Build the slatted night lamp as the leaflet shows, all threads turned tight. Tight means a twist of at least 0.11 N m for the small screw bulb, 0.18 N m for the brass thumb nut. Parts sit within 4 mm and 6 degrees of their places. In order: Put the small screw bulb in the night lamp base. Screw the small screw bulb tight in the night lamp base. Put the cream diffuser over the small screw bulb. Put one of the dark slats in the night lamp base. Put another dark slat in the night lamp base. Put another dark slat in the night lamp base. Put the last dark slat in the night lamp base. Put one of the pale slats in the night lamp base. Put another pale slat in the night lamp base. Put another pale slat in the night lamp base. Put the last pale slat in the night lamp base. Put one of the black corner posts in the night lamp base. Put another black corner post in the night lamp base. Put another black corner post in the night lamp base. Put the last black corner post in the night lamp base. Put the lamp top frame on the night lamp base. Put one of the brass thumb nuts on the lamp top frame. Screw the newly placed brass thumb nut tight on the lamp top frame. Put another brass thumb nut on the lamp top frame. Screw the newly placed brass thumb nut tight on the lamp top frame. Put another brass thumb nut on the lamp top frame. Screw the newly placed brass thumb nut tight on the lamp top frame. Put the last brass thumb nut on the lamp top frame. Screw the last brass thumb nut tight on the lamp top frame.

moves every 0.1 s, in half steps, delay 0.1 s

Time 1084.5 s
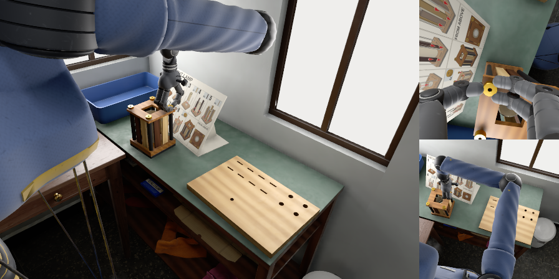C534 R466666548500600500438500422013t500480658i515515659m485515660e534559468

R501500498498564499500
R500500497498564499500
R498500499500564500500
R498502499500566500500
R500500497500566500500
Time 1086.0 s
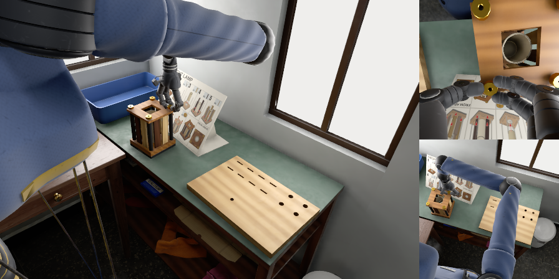C534 R467666548500600500447500585013t500480658i515516659m485515660e533565466

R500500500500566500500
R498502499500566500500
R498500499500564500500
R500500500500564500500
R500500500500564500500
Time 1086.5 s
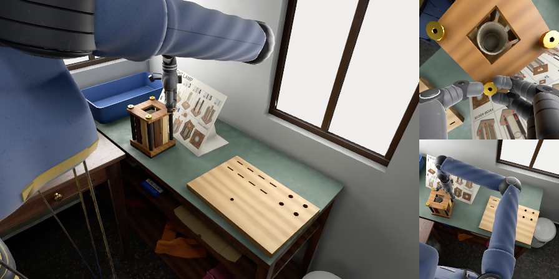C534 R466666548500600500506500600013t500480658i515516659m485515660e533565466

R498500499500564500500
R498500499500564500500
R500500500500564500500
R500502500498548499500
R500502497498520499500
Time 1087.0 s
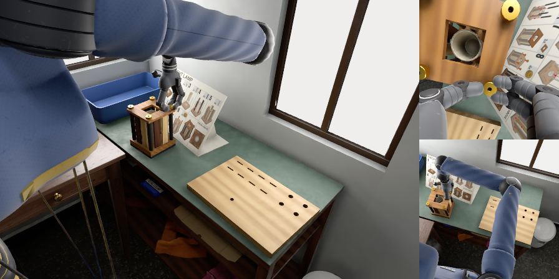C534 R466666548500600500556500583013t500479658i515515659m485514660e533565466

R500500497500504500500i500498499m500498500
hold
R498498499500500500500
R498496499
R501494498e503484503
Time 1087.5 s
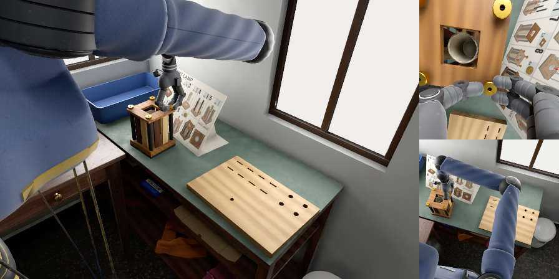C534 R466666548500600500561500579013t500479659i515516659m485515660e533565466

R501492498500498500500e505480504
Re503486503
hold
hold
hold
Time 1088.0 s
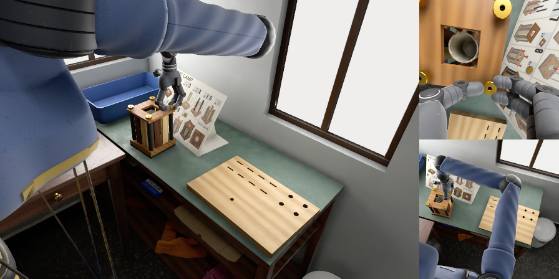C534 R466665548500600500561500580014t500479659i515516660m485515661e533562467

R500494500500496500500t500502499i500499499m500499499
R497496500500490500500t500499500i500501500m500501500e502474507
R497496500500464500500t500498500i500502500m500502500e502472507
R497494500500436500500t500497500i500503500m500503500
R497496500500416500500t500496500i500504500m500504500
R497498500500408500500t500493501i500507500m500509500
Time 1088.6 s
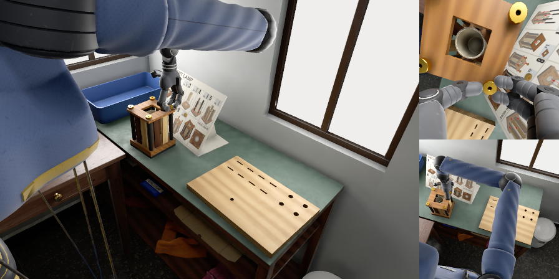C534 R466665548500600499538500593018t500477659i515518660m485517661e533557468

R497498500502404501500t500496499e502470507
R497496500500404500500t500499499
R496496499500404500500m500502499
R496496499500404500500
R498498499500404500500
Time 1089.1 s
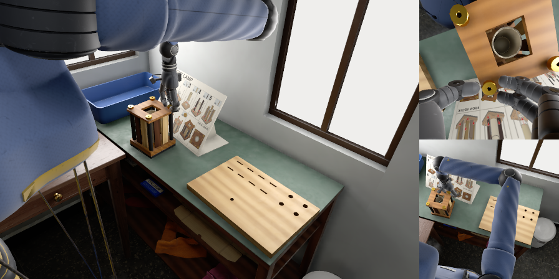C534 R466665548501600500443500582030t500472658i515525660m485525660e533548471

R497498500500404500500e494468510
R497498500500404500500
R496496499500402500500
R497496497500400500500e494462510
R497498500500400500500
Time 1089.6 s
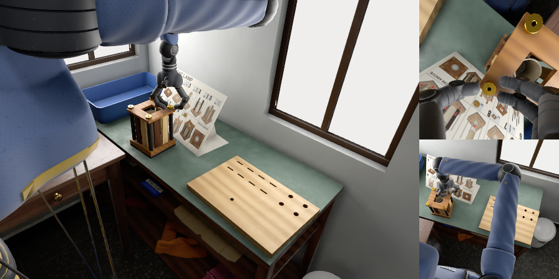C534 R466665548501600500401501513030t500473658i515525660m485525660e532540473

R497496500500400500500
R498496499500400500500e489460509
R497498497500400500500
R496498499500400500500
R496500499500400500500e483460514
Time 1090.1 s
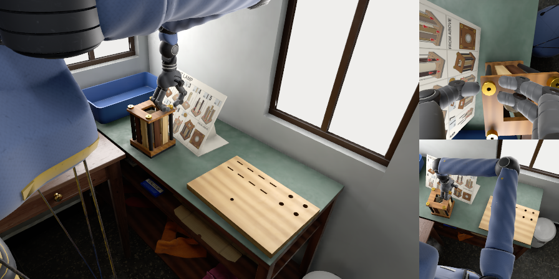C534 R466665548501600500439500421030t500473658i515525660m485525660e528527477

R497496500500402500500
R497496500500398500500
R498496499499398502500
R498496499500396500500e475456513
R496498499502396501500
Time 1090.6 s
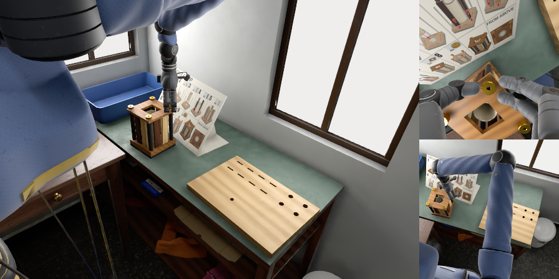C534 R466665548500600499530499405030t500473658i515525660m485525660e522514480

R496496499500396500500e464454517
R496498499500396500500
R497496500500396500500
R498496499500394500500
R498498499499396502500e457460516
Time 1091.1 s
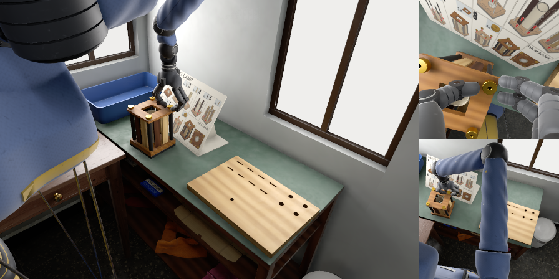C534 R466665548501600500593499464030t500473658i515525660m485525660e514504484

R497498500499404502500e477482509
R497496500502414501500e518520494
R500498497502440501500e533534489
R500498497500474500500e517524496
hold
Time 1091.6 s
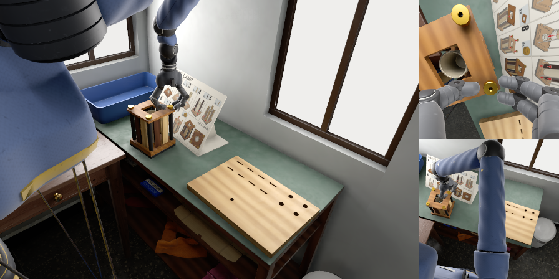C534 R466665548500600500590500544030t500473658i515525660m485525660e512501484

hold
hold
R497498500
Rt500505500i500496500m500496500
Rt500506500i500495500m500495500
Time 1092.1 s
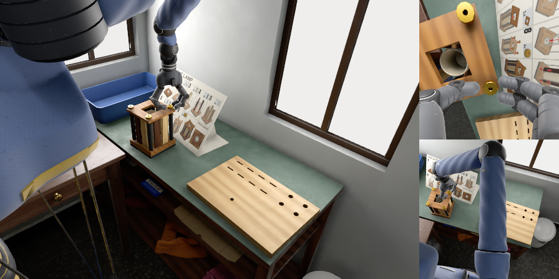C534 R466665548500600500589500546030t500473658i515525660m485525660e513502484

R499500502i500495500
Rt500503500i500495500m500495500
R497498500500502500500t500498500i500495500m500495500
R498498499500504500500t500497500i500495500m500495500
R498498499i500495500m500500501
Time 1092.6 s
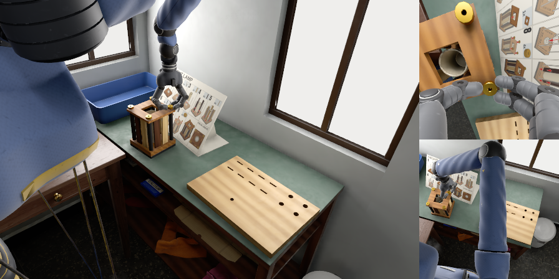C534 R466665548500600500589500546018t500477659i515518660m485519660e513503484

R497498500500502500500t500502500i500500499m500500499
R496498499500508500500t500504499i500499499m500499499
R496498499501532498500t500505498i500498498m500498498
R497496500501560498500t500502499i500499499m500499499e543560484
R498496499500584500500t500502499i500498499m500498499
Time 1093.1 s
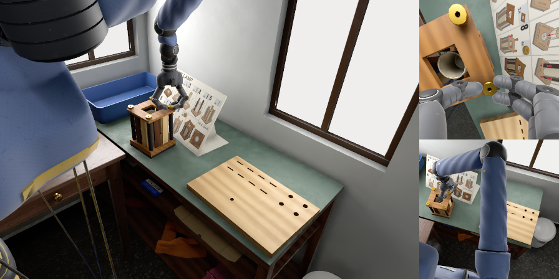C534 R466665548500600500594500535016t500478658i515516660m485517659e514504484

R500500497500596500500i500497499m500496499
R497498500498600499500t500503499
R497498500498602499500
R497498500500602500500
R498498499500602500500t500504499i500497499m500497499
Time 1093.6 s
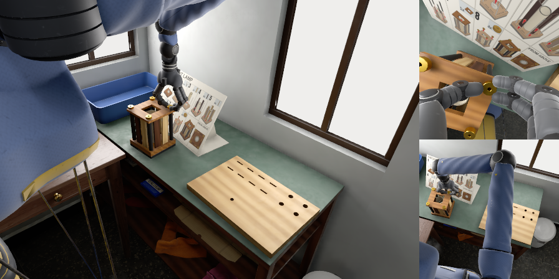C534 R466665548500600500586500450014t500479658i515515659m485516659e525520479

R498500499498598499500
R497500500498592499500e505538497
R496498499501586498500e503520500
R497498497501588498500
R498498499500594500500
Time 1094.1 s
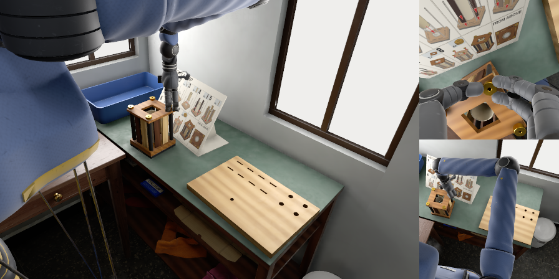C534 R466665548500600500513500401013t500479658i515515659m485515660e530530476

R498500499498598499500e505542491
R496500499498598499500
R496500499500600500500
R496500499500598500500e508538491
R497498500500596500500
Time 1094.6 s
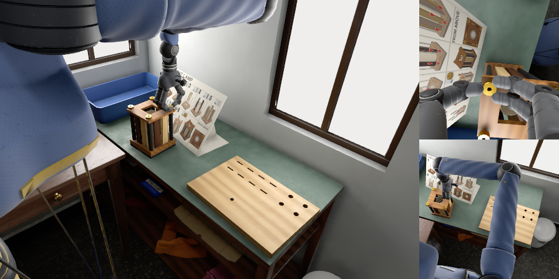C534 R466665548500600500429500429013t500479658i515515659m485515659e532540472

R497498500500596500500
R497498500498598499500
R497498500498598499500
R496500502500596500500e498532493
R497500500500598500500
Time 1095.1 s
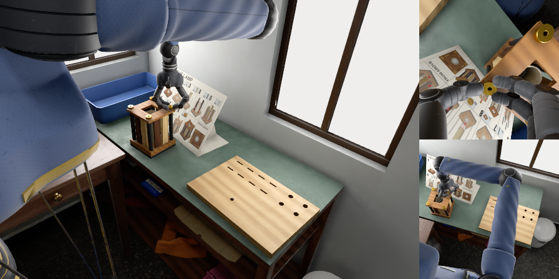C534 R466665548500600500403500523013t500479658i515515660m485515660e534551469

R497498500500598500500
R497498500498598499500
R496498502498598499500
R496498502501596498500e495526496
R499498502501596498500
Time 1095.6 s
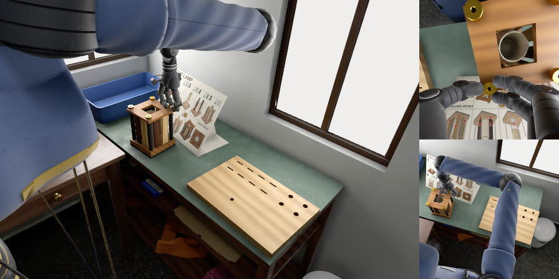C534 R466665548500600499452501588013t500479658i515514660m485515659e533559468

R499498502500596500500e497518497
R499498502500590500500e499500502
R499498502500582500500e501466511
R499498502500564500500e501452514
R499498502500534500500
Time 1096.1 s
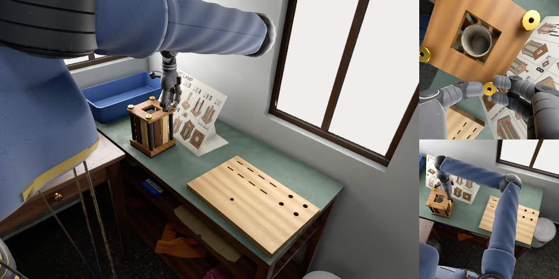C534 R466665548500600500535500594013t500479658i515514659m485515659e533559468

hold
hold
R499496502500496500500e499486504
R497494500500490500500t500502500i500499500m500499500e499476507
R497494500500464500500t500499500i500501500m500501500e499474507
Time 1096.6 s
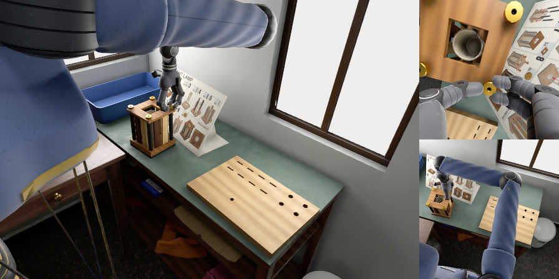C534 R466665548500600500548500588013t500479658i515514659m485515659e533554469

R497494500500438500500t500498500i500502500m500502500
R497494500500416500500t500497500i500503500m500504500
R497496500500404500500t500496500i500504500m500505500e497464510
R498498499500402500500t500496500i500507500m500506500
R497496500500402500500t500498500m500505500
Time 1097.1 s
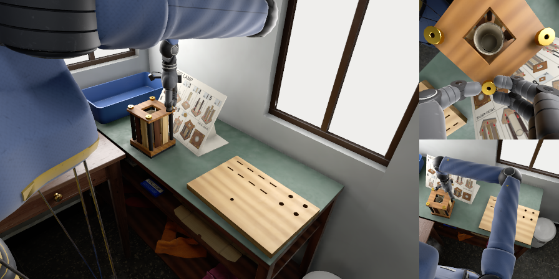C534 R466665548500600500490500599021t500475659i515518660m485518660e533546471

R497498497500404500500t500501500e495466509
R497496500500404500500t500502500
R497496500500402500500
R498496499500402500500e490466512
R497498497500402500500
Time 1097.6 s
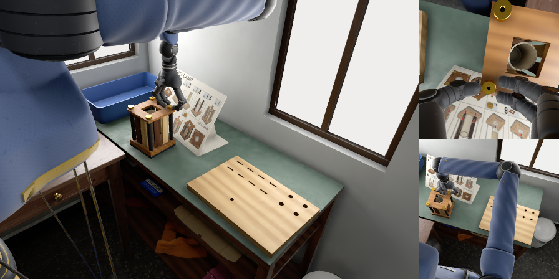C534 R466665548501600500414501551026t500474659i515523660m485523660e531537474

R496498499502400501500
R496498499500400500500
R498498499500400500500
R497496500500400500500e474450518
R497496500500396500500
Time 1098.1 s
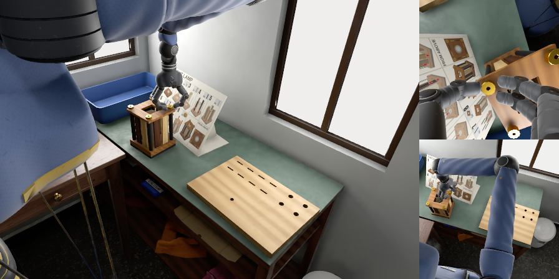C534 R466665548500600500408500460026t500475659i515523660m485523660e528527476

R497496500500396500500e473450516
R497500497500398500500
R497496497500398500500
R498496499500398500500e473460513
R498498499500398500500e466454515
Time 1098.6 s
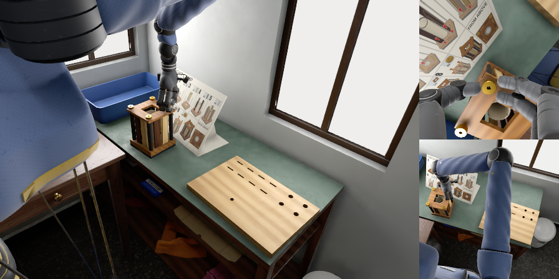C534 R466665548501600500482500402026t500475659i515523660m485523660e521513481

R497498500500394500500
R496498499499394502500
R496496499500392503500e457460516
R497496500502392501500
R498496499500394500500
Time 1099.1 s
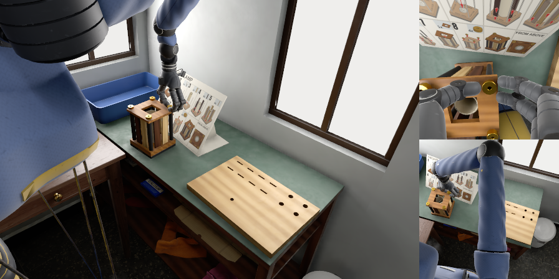C534 R466665548500600499573499432026t500475659i515523660m485523660e510500485

R497498497500398500500
R498498499502404501500
R498498499502410501500e475488508
R498496499500416500500e506508500
R498498499500436500500e528526495
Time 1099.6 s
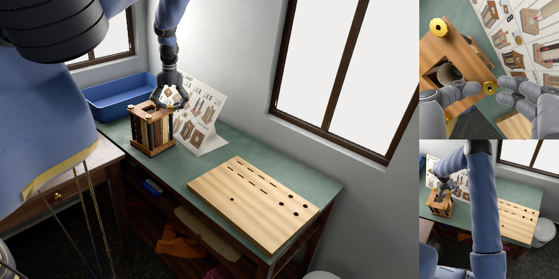C534 R466665548500600500596500528026t500475659i515523660m485523660e499491488

R500498500500468500500
hold
hold
hold
R496498499500500500500
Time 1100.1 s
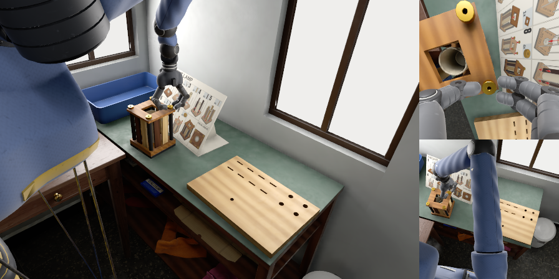C534 R466665548500600500588500548026t500475659i515523660m485523660e502492488

Rt500503500i500498500m500498500
R498500499t500506500i500495500m500495500e507516501
R497502500e514522499
R496500499500502500500t500504500i500495500m500495500e514520499
Rt500498500i500495500m500495500
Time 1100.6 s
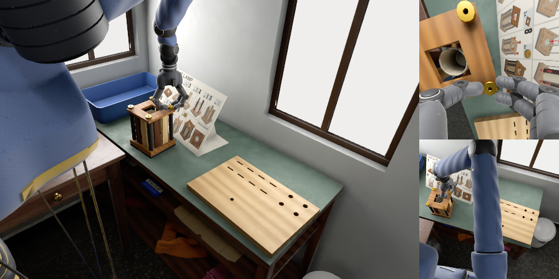C534 R466665548500600500588500548018t500479659i515520660m485520660e503494487

R498498499500502500500i500495500m500495500
R497500500500506500500i500501500m500495500
R496500499500528500500t500503499i500500499m500500499
R496498499500554500500t500505498i500499499m500500499
R496498499498578499500i500497498m500498498
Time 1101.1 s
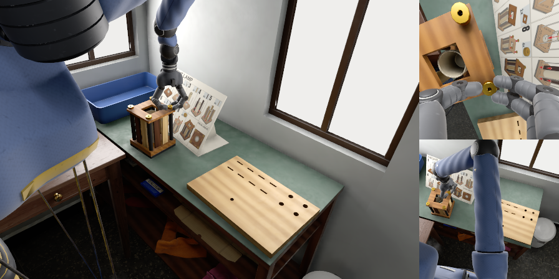C534 R466665548500600500592500538016t500478659i515517660m485515660e506496487

R498498499498596499500t500504498
R498498499501604498500t500504498i500496498m500496498
R498498499501604498500i500496499
R498496499498604499500m500497499e532548488
R497496500498606499500
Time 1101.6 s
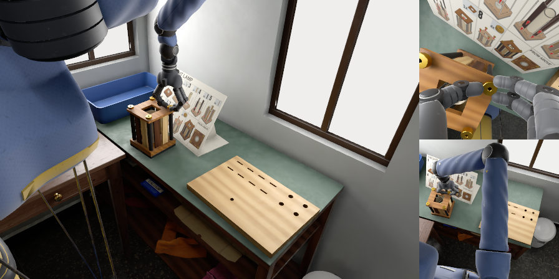C534 R466666548500600500589500454014t500479658i515516659m485515659e517507483

R496498499500604500500
R497498497501606498500e527548487
R497498497498606499500
R496498499498600499500
R496498499500600500500
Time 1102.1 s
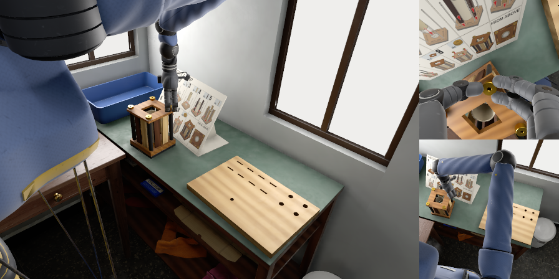C534 R466666548500600500509500400014t500479659i515515660m485515660e525520479

R497498497501600498500
R497498497500600497500e511546491
R496498499498600499500
R496498499500600500500e509542489
R496498499500600500500
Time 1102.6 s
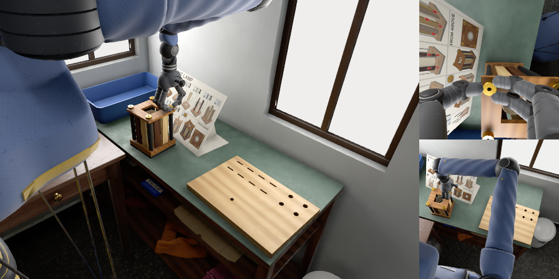C534 R466666548500600499417500444014t500479659i515515660m485515660e531535474

R496498499500598500500
R496498499500600500500e507538492
R496498499500600497500
R496496499500600497500
R496498499500602500500
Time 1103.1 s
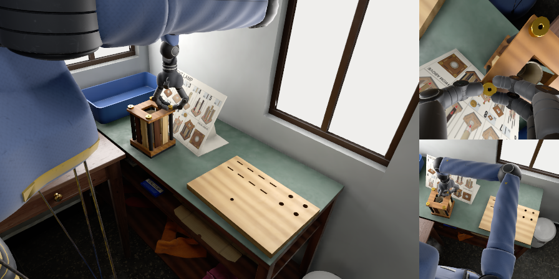C534 R466666548500600500403500524013t500479658i515515660m485515659e533543472

R496498499500600500500
R497496500500598500500e500530494
R496498502500596500500
R496498502500596500500
R497496500498596499500
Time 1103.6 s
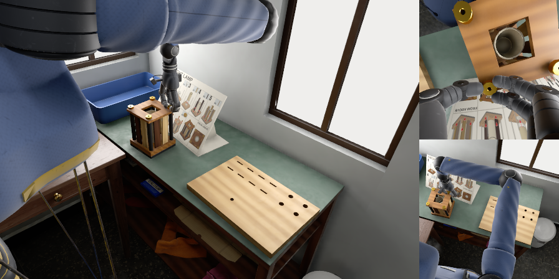C534 R466666548500600500463500593013t500479659i515515660m485515659e534553469

R497498500498590499500e495502503
R496498502501580498500e497460513
R497496500501554498500e497458513
R497496500500524500500
hold
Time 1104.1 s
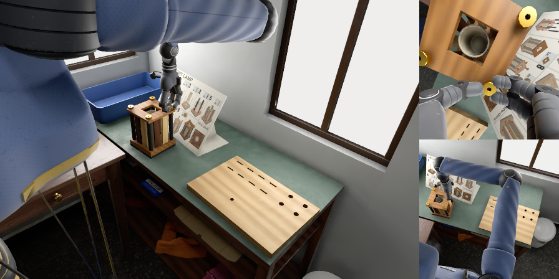C534 R466666548501600500538500592013t500479659i515515660m485515659e533550470

hold
Rt500505498m500498500
R497494500500496500500t500502499i500499500m500499500e498486506
R497492500500490500500t500499500i500501500m500501500e495468512
R497494500500466500500t500498500i500502500m500502500e493456515
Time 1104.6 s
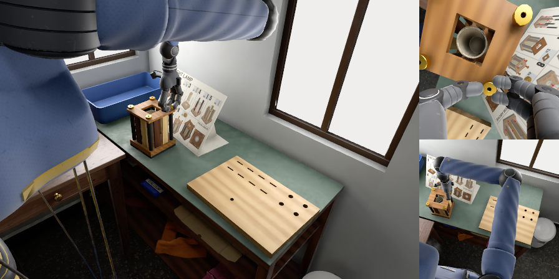C534 R466666548500600500538500592014t500478659i515515660m485515660e533549470

R497494500500438500500t500497500i500503500m500503500
R496496499500418500500t500497500i500504500m500504500e492464512
R498498499500406500500t500496500i500506500m500507500
R498496499500400500500t500498500i500505500
R498496499500400500500t500501500i500504500e489460509
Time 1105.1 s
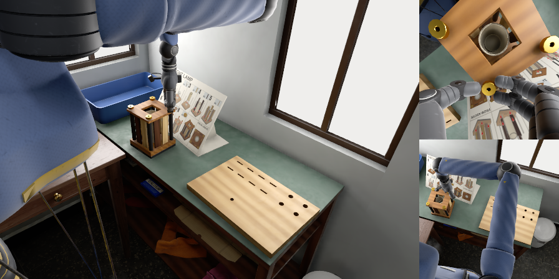C534 R466665548500600500469500595025t500473659i515521660m485521660e531536474

R497498497500406500500
R496498499500410500500
R497500497500416500500e492488509
R499494502500412500500
R498498499500404500500
